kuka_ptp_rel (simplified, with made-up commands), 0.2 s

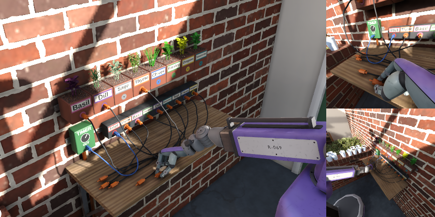R joints 1 65 29 62 -43 -29, 606 150 15, -8 68 -72, 100 8 -4, 0, tips 15 36 122, 16 60 122, 7 33 71, -8 29 64, -17 31 57. Torso joints 709. Base. Camera -27 817 878, 58 -62 -53, -73 -68 0

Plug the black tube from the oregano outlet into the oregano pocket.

PTP_REL {A1 0.06, A2 0.67, A3 -3.2, A4 -0.40, A5 -0.39, A6 0.65}
SET_thumb({thumb_x -0.6, thumb_y -3.8, thumb_z 1.6})
SET_index({index_x -1.0, index_y 4.6, index_z 1.3})
SET_middle({middle_x -0.8, middle_y 0.1, middle_z -1.3})
